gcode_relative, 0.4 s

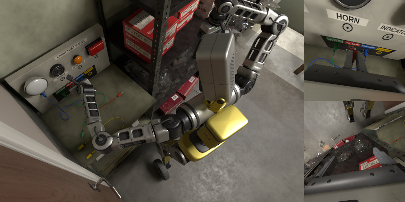R 301 -145 419, 2 2 -100, 0 100 2, 110. L 587 493 134, 74 16 -65, 22 -98 0, 12. Base. Camera -114 488 1094, 36 -30 -89, -54 -84 7

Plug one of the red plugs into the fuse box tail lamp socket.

T2 G91 G1 X13.5 Y8.5 Z-48.2 A0.2 B-0.1 C0.9 S0.2
